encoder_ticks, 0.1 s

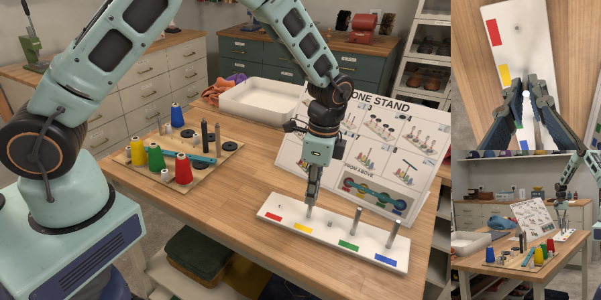R joints 44 41 8 99 -9 41 -130, 438 -314 93, 0 0 -100, 99 15 0, 11. Torso joints 408. Base. Camera -137 -479 597, 67 50 -54, 58 -81 -3
2545,2512,2143,3169,1950,2518,573,11,408,0,0,2048

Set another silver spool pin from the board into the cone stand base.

2532,2511,2126,3169,1967,2518,628,0,408,0,0,2048
